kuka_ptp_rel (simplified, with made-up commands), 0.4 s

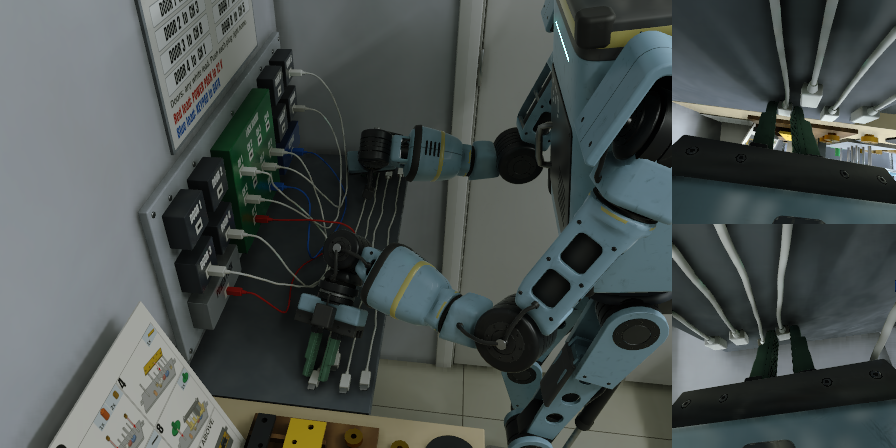R joints 21 0 -7 87 -43 -92 77, 453 -355 817, 17 -68 -71, 97 25 -1, 16. L joints 29 11 -33 83 -25 -105 97, 457 290 816, 19 68 -71, -96 26 0, 18. Torso joints 516. Base. Camera 264 961 1630, 17 -79 -59, -98 -17 -5

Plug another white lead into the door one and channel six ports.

R: PTP_REL {A1 -0.22, A2 -0.02, A3 -0.21, A4 1.01, A5 0.01, A6 -0.13, A7 -0.50}
R: GRIP(0.0)
L: PTP_REL {A1 -0.05, A2 0.24, A3 -0.09, A4 1.15, A5 0.07, A6 -0.56, A7 -0.72}
L: GRIP(0.0)
